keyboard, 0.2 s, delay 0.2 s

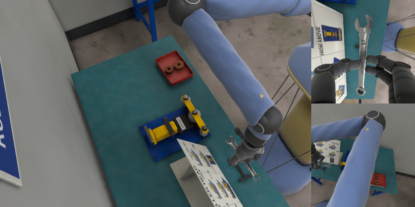R 276 1070 348, 4 100 2, 91 -4 41, 11, tips 0 -17 158, 15 16 161, -15 16 161. Base. Camera 1182, -7 86 51, 100 8 0

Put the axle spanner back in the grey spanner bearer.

> d2 f26 s6 j1 x11
